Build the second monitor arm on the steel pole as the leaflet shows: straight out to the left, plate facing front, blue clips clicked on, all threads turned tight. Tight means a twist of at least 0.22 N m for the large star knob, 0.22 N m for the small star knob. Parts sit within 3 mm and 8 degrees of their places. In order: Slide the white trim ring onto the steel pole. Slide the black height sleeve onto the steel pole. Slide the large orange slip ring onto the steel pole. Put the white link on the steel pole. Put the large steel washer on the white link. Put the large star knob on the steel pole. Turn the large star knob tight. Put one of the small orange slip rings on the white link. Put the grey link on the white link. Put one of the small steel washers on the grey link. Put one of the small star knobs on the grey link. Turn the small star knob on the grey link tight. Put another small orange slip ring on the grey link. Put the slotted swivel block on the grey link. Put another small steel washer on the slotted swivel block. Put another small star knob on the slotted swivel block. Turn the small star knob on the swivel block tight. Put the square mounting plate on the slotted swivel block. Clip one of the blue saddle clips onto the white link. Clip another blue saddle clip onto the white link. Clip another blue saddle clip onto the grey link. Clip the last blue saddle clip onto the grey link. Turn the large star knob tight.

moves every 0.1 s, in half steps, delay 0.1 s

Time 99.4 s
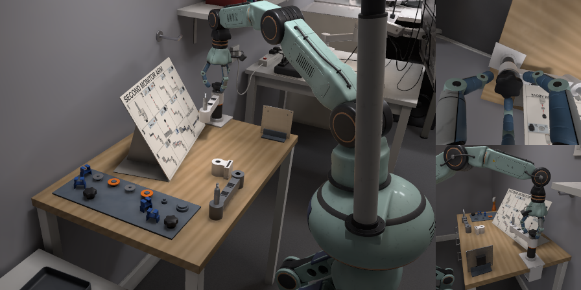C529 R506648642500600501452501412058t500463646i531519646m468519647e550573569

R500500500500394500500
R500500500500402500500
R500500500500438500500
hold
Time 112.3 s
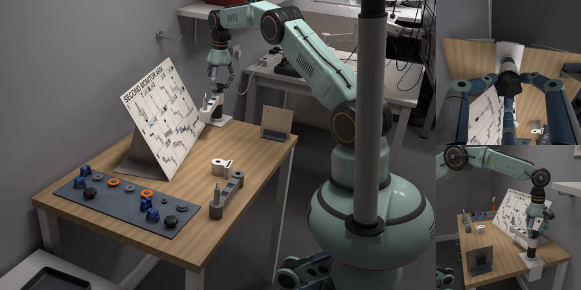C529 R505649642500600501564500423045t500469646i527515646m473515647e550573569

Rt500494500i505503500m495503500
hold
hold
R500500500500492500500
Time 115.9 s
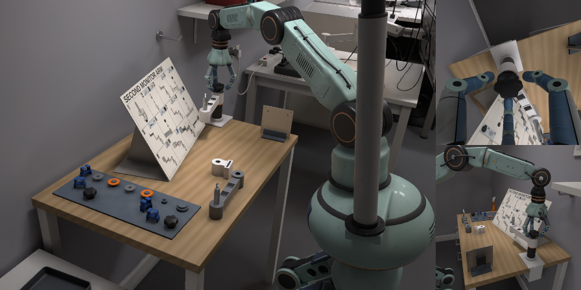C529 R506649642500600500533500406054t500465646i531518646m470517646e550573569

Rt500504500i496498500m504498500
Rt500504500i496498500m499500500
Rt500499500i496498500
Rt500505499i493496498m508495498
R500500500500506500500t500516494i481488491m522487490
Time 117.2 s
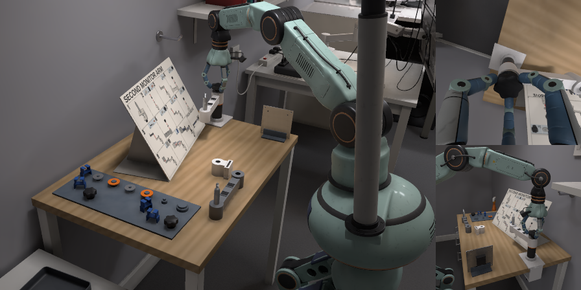C529 R505650642501600500432501426043t500471646i526514646m475516646e550573569

R502498501500606500500m530479481
R502498501500604500500
R500498500500604500500
R500498500500604500500
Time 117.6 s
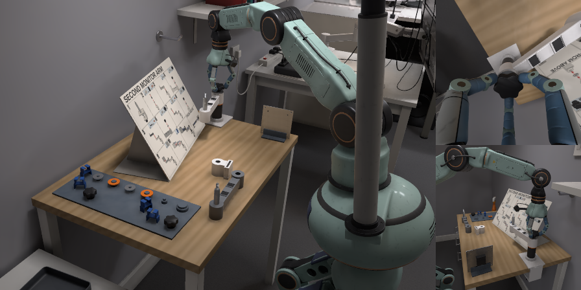C529 R505650642500600500400500497043t500471646i526514646m475516646e550573569

R500498500500604500500
R500498500500606500500
R500498500502606501500i466484480m530478481
R500498500502606501500
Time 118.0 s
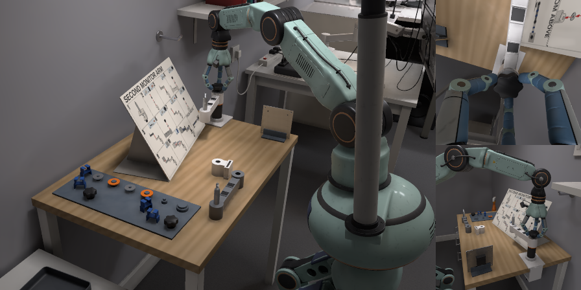C529 R505650642500600500428500569043t500470646i526514646m475515646e550574570

R500498500500604500500
R502498501500604500500
R502496501500604500500
R500496500500604500500
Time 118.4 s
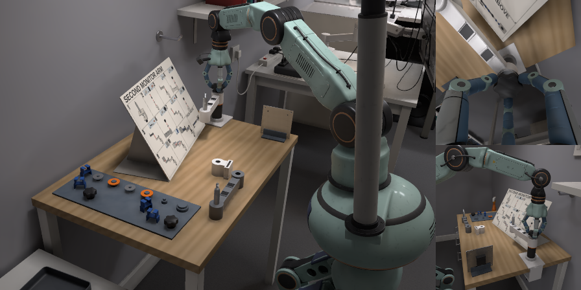C529 R505650642500600500499500600043t500470646i525514646m474515646e550573569

R500498500500606500500
R501496498500606500500
R501496498500606500500
R500496500502604501500
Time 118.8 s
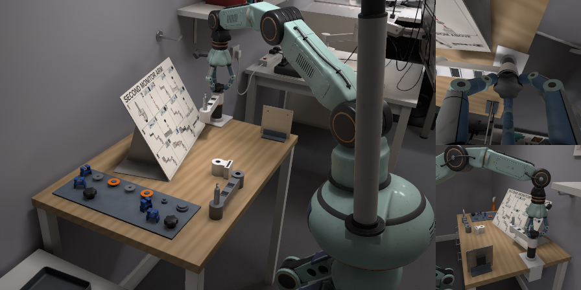C529 R505650642500600500571500571043t500470646i525514646m474514646e550573569

R500496500502606501500
R501496498500604500500i468483481
R500496500500606500500
R500496500500604500500
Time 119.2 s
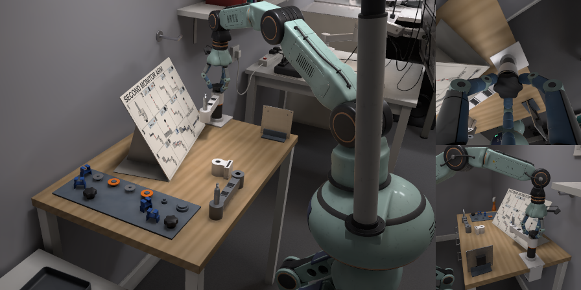C529 R506650642500600500599500489043t500470646i525514646m474514646e550573569

R500496500500604500500
R500496500500598500500t500520492i475486487m525484487
R500496500500560500500t500507498i491495497m509494497
R500496500500520500500t500499500i501500500m499500500
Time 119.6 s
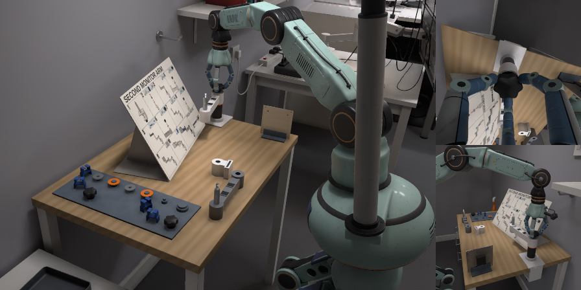C529 R506650642500600500571500429043t500470646i525514646m474515646e550573569

Rt500497500i502502500m497501500
Rt500495500i503502500m496501500
hold
Rt500498500i503502500m498501500
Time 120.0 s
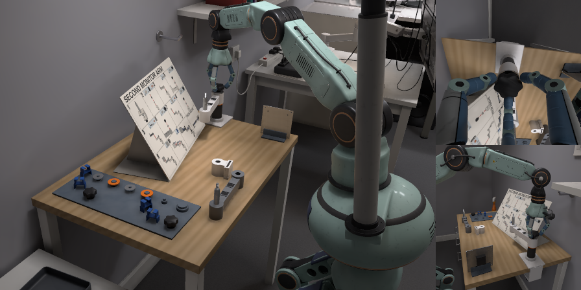C529 R506649643500600500564500423051t500466646i528516646m470517646e550573569

Rt500499500m498501500
R500502500500492500500t500499500i502501500
R500502500500454500500m499501500
R500500500500414500500i501501500
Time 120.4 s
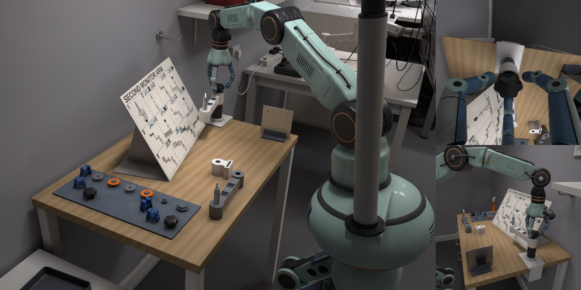C529 R506649643500600500570500428056t500464646i531518646m468518647e550573569

R498500499500394500500t500499500
R500500500500392500500
R500500500500390500500
R500500500500390500500
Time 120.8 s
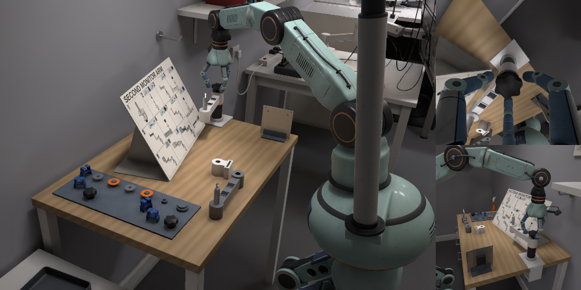C529 R506649642500600500600500508057t500463646i532519647m468518647e550573569

R500500500500390500500t500500501
R500500500500392500500
R500500500500390500500
R500500500500390500500
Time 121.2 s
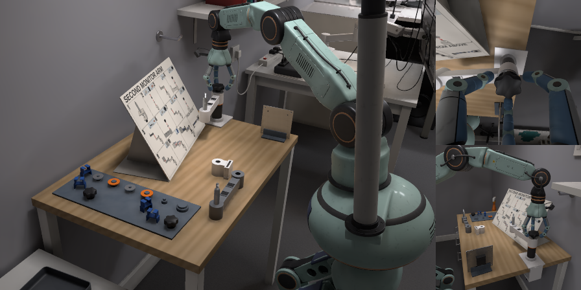C529 R505649642500600501560499580057t500463647i532519647m468518647e550573569

R500500500500392500500
R500500500500390500500
R500500500498388499500
R500500500498392499500
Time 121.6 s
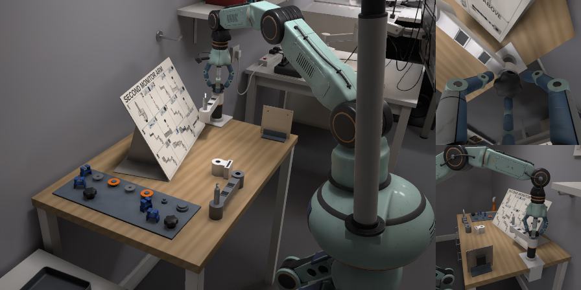C529 R505649642500600501492499600057t500463647i532519647m468518647e550573569

R500500500500392500500
R500500500500390500500
R500500500500390500500
R500500500500390500500
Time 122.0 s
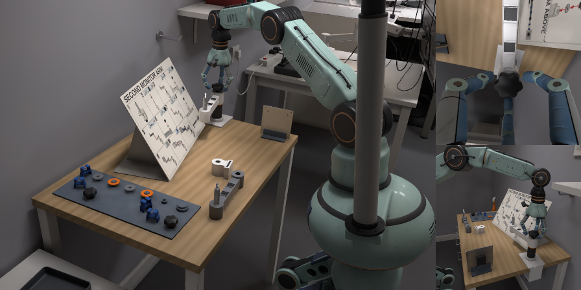C529 R505649642500600500421500561057t500463647i532519647m468518647e550573569

R500500500500390500500
R500500500500390500500
R500500500500392500500
R500500500500390500500
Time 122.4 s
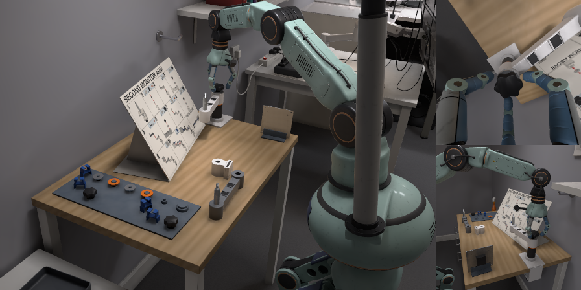C529 R505649642500600500401500483057t500463647i532519647m468518647e550573569

R500500500501390498500
R500500500501392498500
R500500500500390500500
R500500500500396500500t500506500i496497500m504498500
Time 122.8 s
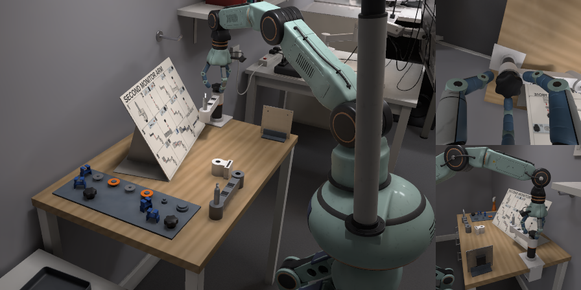C529 R505649642501600500446501416057t500463647i532519647m468518647e550573569

R500500500500436500500
R500502500t500506500i496497500m504498500
Rt500506500i496498500m504498500
R500502500500500500500t500501499i496498500m504498500
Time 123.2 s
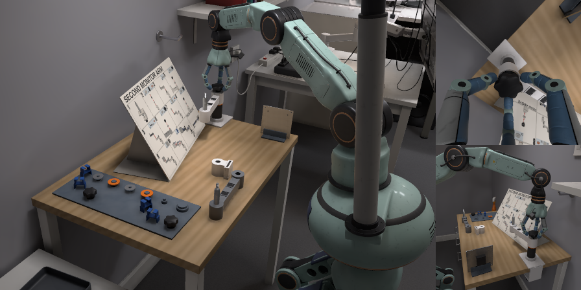C529 R506650643500600500482501402048t500469647i528516647m472516647e550573569

Rt500506498i494497498m506496498
Rt500517494i481489492m519489492
R500500500500508500500t500527488i470482483m530483483
R501500498500542500500t500529486i467481480m533481480
R501500498500580500500
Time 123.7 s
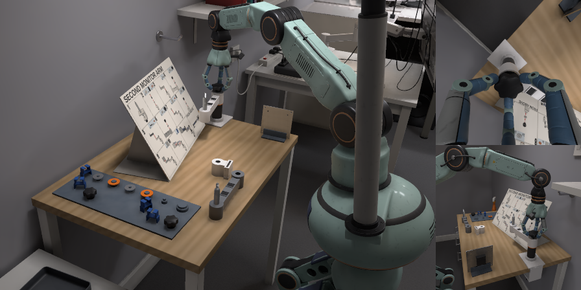C529 R506650643500600501470501405042t500472646i526515646m475515646e550573569

R501498498500596500500
R500498500500598500500
R498498499500600500500
R498498499500600500500
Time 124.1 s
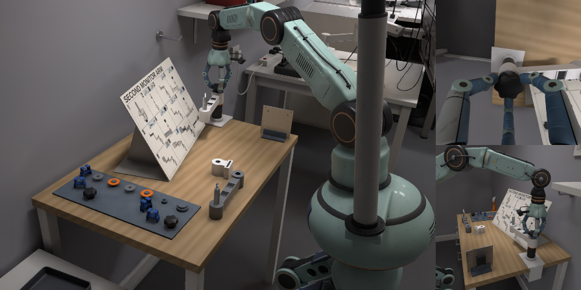C529 R506650643501600500418501442042t500472646i526515646m475516646e550573569

R498498499500600500500
R498498499502600501500
R498498499502600501500
R498498499500598500500
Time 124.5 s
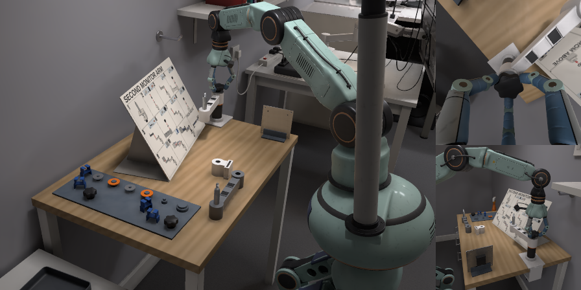C529 R506650642501600501403501523042t500472646i526515646m475515646e550573569

R498498501499598502500
R498498501502592501500
R499498502502558501500
R499498502500520500500t500527487i467482480m531480481
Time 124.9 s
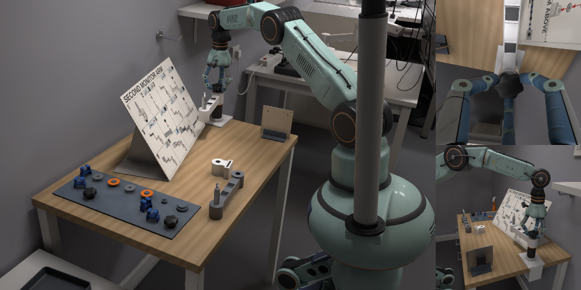C529 R506650642501600500432500573042t500472646i526515646m475515646e550573569

hold
hold
R499498502502524501500
R499498502502546501500
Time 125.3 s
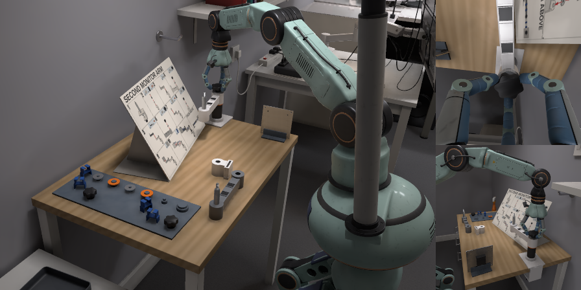C529 R506650642501600500437500578042t500472646i526515646m475515646e550573569

R499498502500554500500
R499498502500552500500
R499498502500532500500
hold
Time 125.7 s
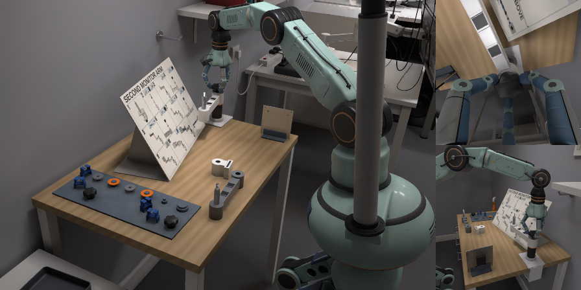C529 R506650642500600500470500595042t500472646i526515646m474515646e550573569

hold
R499498502502500501500
hold
hold
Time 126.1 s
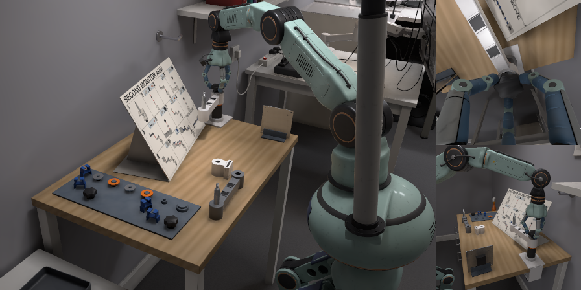C529 R506650642500600500472500596042t500472646i525515646m474515646e550573569

R499498502500524500500
R499498502500548500500
R499498502500556500500
R499498502502552501500
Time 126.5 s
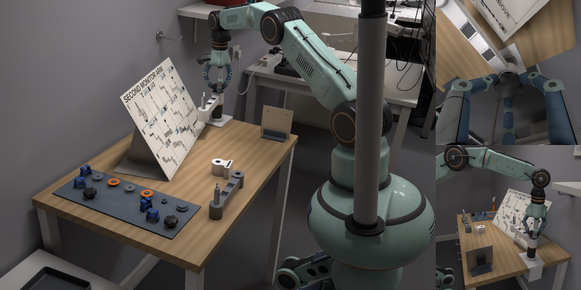C529 R505650642500600500494500600042t500472646i525515646m474515646e550573569

R501498502502532501500
R501498502500512500500
hold
hold
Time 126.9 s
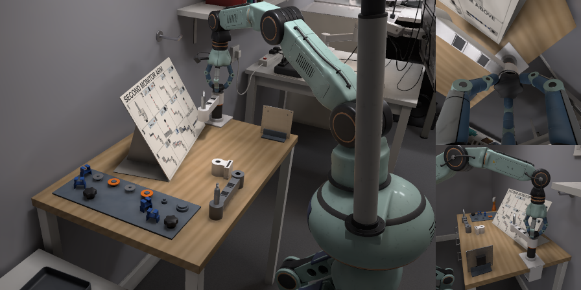C529 R505650642500600500514500599042t500472646i525515646m474515646e550573569

hold
R499498502502524501500
R499498502502548501500
R501498502500556500500
R501498502500554500500
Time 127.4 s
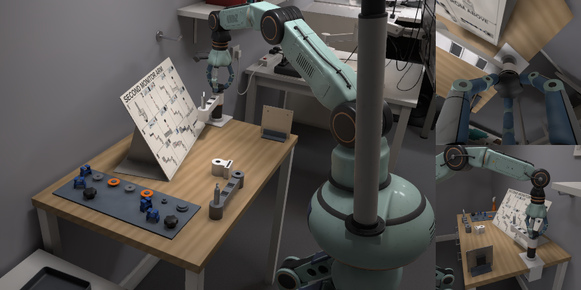C529 R505650642500600500532500595042t500472646i525515646m474515646e550573569

R501498502500534500500
hold
hold
hold
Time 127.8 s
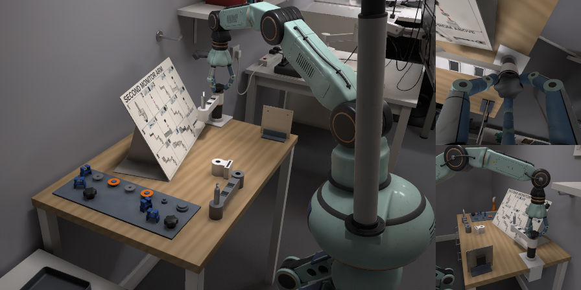C529 R505650642500600500555500584042t500472646i525515646m474515646e550573569

hold
R501498502500524500500
R501498502500548500500
R502498501502556499500
R502498501502554499500
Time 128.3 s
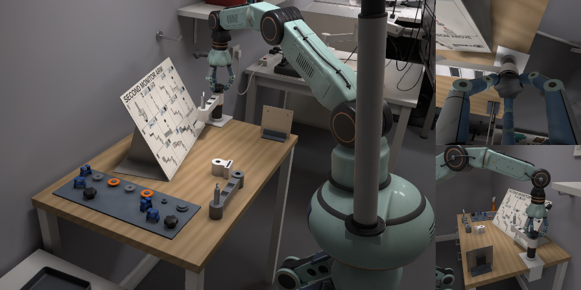C529 R505650642500600500568500573042t500472646i525515646m474515646e550573570

R501498502500534500500
R501498502500512500500
hold
hold
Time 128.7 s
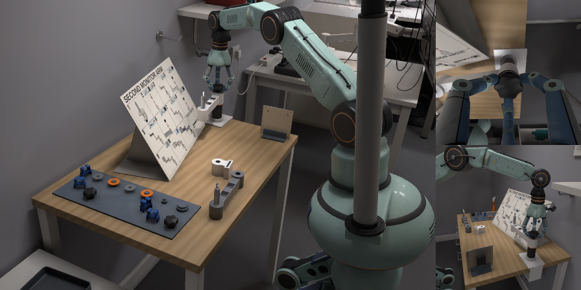C529 R505650642500600500585500553042t500472646i525515646m474515646e550573569

R502498501500500500500
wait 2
R502496501500524500500
R502498501500548500500
R502498501500556500500
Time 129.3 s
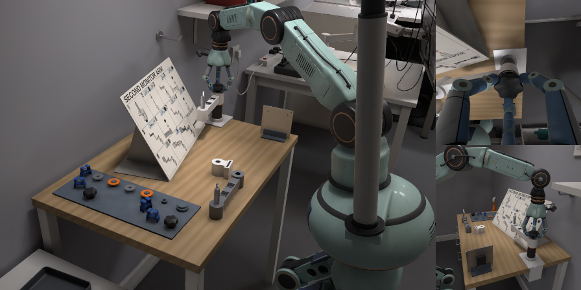C529 R505650642500600500589500546042t500472646i526515646m475515646e550573569

R502496501500552500500
R502498501500534500500
hold
Rm531479480
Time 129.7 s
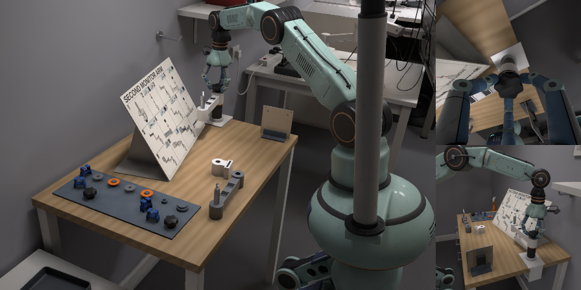C529 R505650642500600500599500513042t500472646i526514646m475515646e550573569

hold
hold
R502496501501524498500
R502496501501548498500
R502498501500556500500
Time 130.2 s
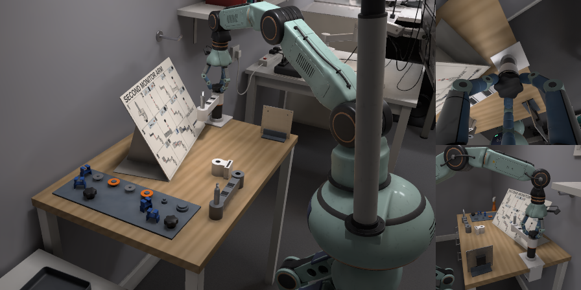C529 R505650642500600500600500505042t500472646i526514646m475515646e550573569

R502496501500552500500
R502496501500532500500
hold
hold
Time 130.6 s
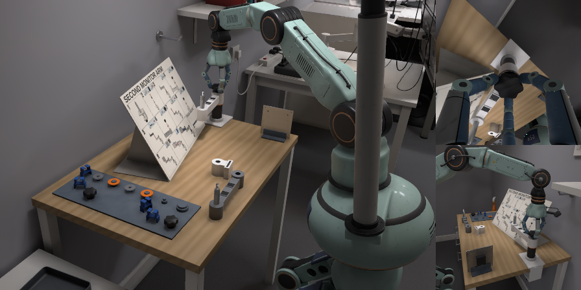C529 R505650642500600500596500471042t500472646i526514646m475515646e550573569

hold
hold
R502496501500524500500
R502496501500548500500
R502496501500556500500
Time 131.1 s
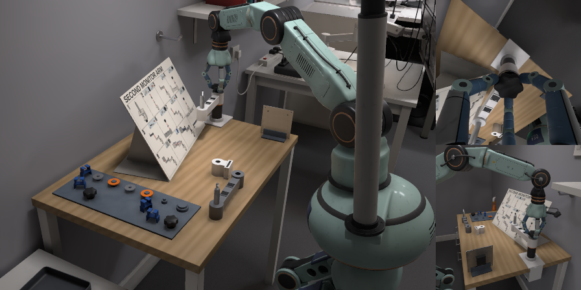C529 R505650642500600500593500464042t500472646i526514646m475515646e550573569

R502496501500552500500i465485480m528476480
R502498499500534500500i464489480m527472480
Ri463492481m525469480
R501496498i463495481m524468480
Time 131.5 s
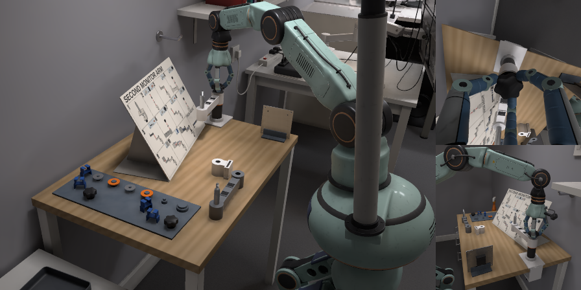C529 R505650643500600501576501435042t500472646i528507645m478521646e550573569

Ri462496481m524467480
hold
Ri461497480
hold
